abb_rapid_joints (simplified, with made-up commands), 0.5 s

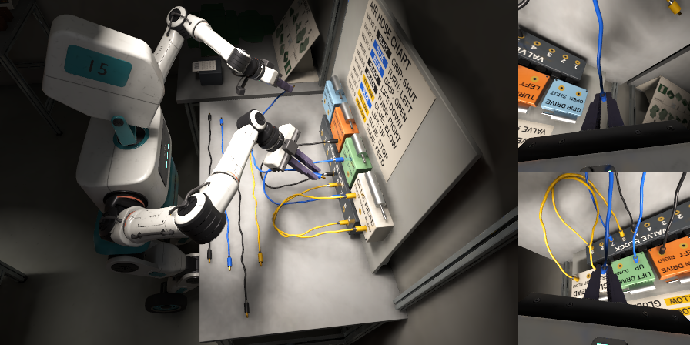R joints 129 21 -108 96 -101 81 -70, 594 -112 242, 70 -19 -69, 48 84 26, 13. L joints 137 47 -118 110 -105 78 -78, 573 286 235, 69 25 -68, -56 79 -26, 13. Torso joints 248. Base. Camera 374 -655 1037, 6 58 -82, 100 -10 0
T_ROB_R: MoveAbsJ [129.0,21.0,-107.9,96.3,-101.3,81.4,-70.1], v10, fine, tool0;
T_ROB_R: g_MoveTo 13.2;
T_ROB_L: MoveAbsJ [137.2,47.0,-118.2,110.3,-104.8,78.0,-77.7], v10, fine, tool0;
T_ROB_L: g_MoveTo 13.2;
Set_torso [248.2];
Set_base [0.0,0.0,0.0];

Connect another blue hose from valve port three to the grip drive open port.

T_ROB_R: MoveAbsJ [123.4,10.6,-103.9,85.0,-103.6,68.6,-75.9], v300, fine, tool0;
T_ROB_R: g_MoveTo 0.3;
T_ROB_L: MoveAbsJ [134.1,57.2,-116.6,107.2,-104.0,63.2,-94.5], v100, fine, tool0;
T_ROB_L: g_MoveTo 0.2;
Set_torso [246.2];
Set_base [-0.1,0.0,0.0];
